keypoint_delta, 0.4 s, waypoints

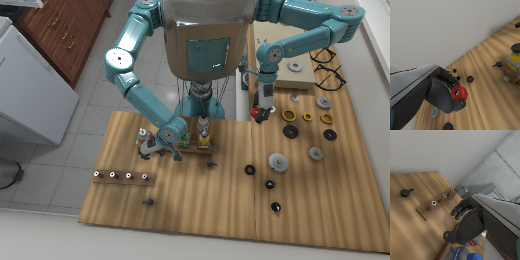R -164 765 244, 1 100 0, -99 1 -10, 42, tips 15 18 124, 24 75 125, 7 75 125. L 251 656 391, 0 100 0, -17 0 99, 32, tips 16 -23 124, 24 -70 125, 6 -69 125. Base. Camera 893, 1 90 43, 100 -1 0

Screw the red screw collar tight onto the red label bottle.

R500501500496499500505499501t500500500i500500500m500499500 L500500500502500485497500514t503475493i498513497m500512496 B520488359
